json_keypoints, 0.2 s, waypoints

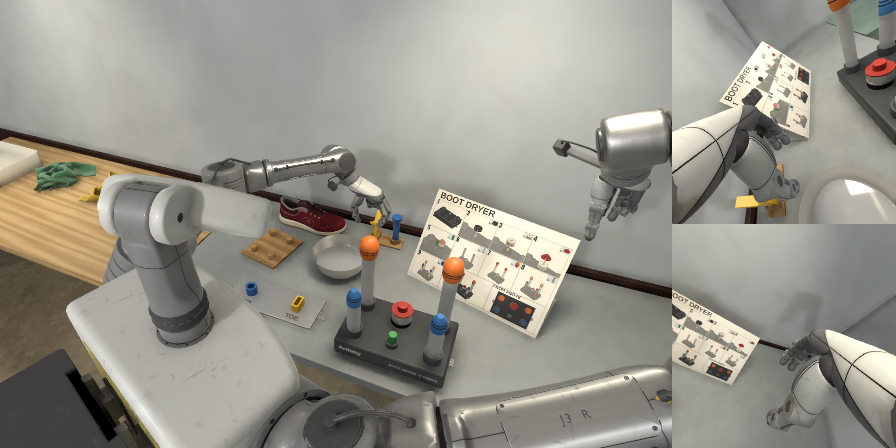R 721 -291 519, 0 0 -100, 100 -8 0, 69, tips 12 8 134, 26 93 135, 7 94 135, -11 43 71. L 787 297 192, 0 0 -100, -57 82 0, 54, tips 13 -16 134, 26 -86 135, 7 -86 135, -11 -43 71. Base. Camera -64 -377 993, 58 55 -60, 69 -73 -1
{"right": {"points": [720.4, -291.0, 639.1, 676.2, -287.5, 518.9, 765.4, -294.9, 519.2], "thumb": [11.6, 7.8, 134.0], "index": [26.1, 93.4, 135.4], "middle": [6.7, 93.6, 135.3], "ring": [-10.8, 43.5, 71.4]}, "left": {"points": [786.6, 296.9, 312.0, 765.8, 327.1, 191.8, 808.0, 266.1, 192.1], "thumb": [12.9, -15.5, 133.5], "index": [26.0, -85.8, 135.5], "middle": [7.3, -86.0, 134.9], "ring": [-10.6, -43.5, 71.0]}, "base": [0.0, 0.0, 0.000]}

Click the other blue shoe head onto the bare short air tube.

{"right": {"points": [720.5, -290.9, 639.0, 676.2, -287.4, 518.9, 765.5, -294.7, 519.2], "thumb": [11.9, 7.8, 134.0], "index": [26.0, 93.5, 135.4], "middle": [6.6, 93.3, 135.3], "ring": [-10.8, 43.3, 71.2]}, "left": {"points": [786.8, 295.2, 312.8, 766.1, 325.4, 192.6, 808.3, 264.5, 192.9], "thumb": [12.5, -15.6, 133.5], "index": [25.7, -86.1, 135.3], "middle": [7.3, -85.9, 134.9], "ring": [-10.6, -43.8, 70.3]}}
